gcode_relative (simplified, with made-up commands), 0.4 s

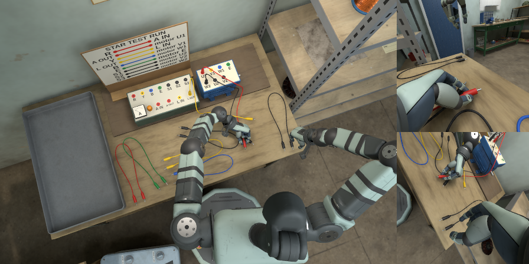R 383 -257 971, -29 -16 -94, 81 49 -33, 17, tips 13 19 104, 12 60 105, 6 36 62, -8 34 55. L 428 -57 840, -65 -12 -75, -17 99 -1, 1, tips 14 -30 104, 14 -49 105, 6 -37 54, -8 -35 48. Base. Camera 141 171 2268, 24 -1 -97, -6 -100 0

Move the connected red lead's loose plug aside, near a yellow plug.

T2 G91 G1 X19.6 Y-27.7 Z26.1 A0.2 B0.1 C11.6 S0.0
T2 M100 (thumb) -1.4 8.7 3.9
T2 M100 (index) -1.4 -7.6 4.8
T2 M100 (middle) 0.0 -1.0 -1.0
T2 M100 (ring) 0.0 -1.0 -1.3
